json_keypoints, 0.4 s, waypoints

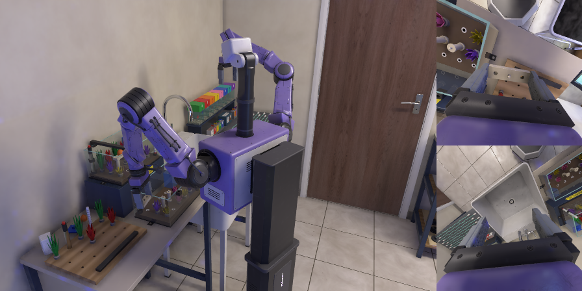R 472 -347 538, 0 0 -100, 0 100 0, 94. L 356 277 157, -9 -5 -99, -57 82 0, 83. Base. Camera -699 858 929, 66 -63 -41, -70 -72 -1
{"right": {"points": [472.4, -347.4, 658.2, 472.5, -404.4, 538.2, 472.5, -290.4, 538.2]}, "left": {"points": [366.1, 283.5, 276.1, 326.3, 319.3, 157.0, 385.3, 234.7, 156.5]}, "base": [0.0, 0.0, 0.000]}

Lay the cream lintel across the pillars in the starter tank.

{"right": {"points": [473.4, -347.4, 657.8, 473.4, -404.4, 537.8, 473.4, -290.4, 537.8]}, "left": {"points": [437.3, 202.3, 297.1, 402.4, 239.4, 177.7, 449.7, 152.5, 177.8]}}
